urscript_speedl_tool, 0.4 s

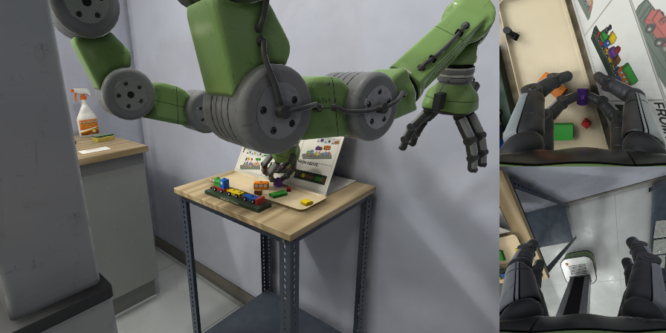R 399 185 691, 3 99 16, 56 12 -82, 126, tips 18 -74 147, 18 74 147, -18 74 147, -18 -74 147. L 76 346 1071, -24 85 47, 89 0 46, 30, tips 18 23 147, 18 -23 147, -18 -13 145, -18 14 145. Base. Camera 389, -1 28 96, 100 4 0

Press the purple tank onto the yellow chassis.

speedl(in_tool([0.000, 0.000, 0.000, 0.00, 0.00, 0.00]), a=5) # right
rq_move(0) # right
set_thumb([0.000, 0.000, 0.000]) # right
set_index([0.000, 0.000, 0.000]) # right
set_middle([0.000, 0.000, 0.000]) # right
set_ring([0.000, 0.000, 0.000]) # right
speedl(in_tool([0.037, -0.110, -0.073, 0.10, -0.01, -0.18]), a=5) # left
rq_move(194) # left
set_thumb([0.000, 0.000, 0.000]) # left
set_index([0.000, 0.000, 0.000]) # left
set_middle([0.000, 0.000, 0.000]) # left
set_ring([0.000, 0.000, 0.000]) # left
set_base([0.000, 0.000, 0.000])
